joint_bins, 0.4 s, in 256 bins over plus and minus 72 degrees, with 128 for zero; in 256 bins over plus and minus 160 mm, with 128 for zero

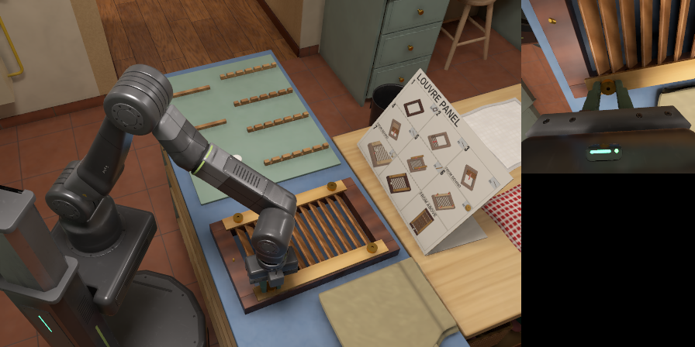R joints 91 40 82 0 58 -122, -16 -519 938, 0 0 -100, 52 -86 0, 25. Torso joints 451. Base. Camera -555 -634 2001, 62 16 -76, 26 -97 0

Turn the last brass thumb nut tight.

128 128 128 128 128 209 1 128 128 128 128
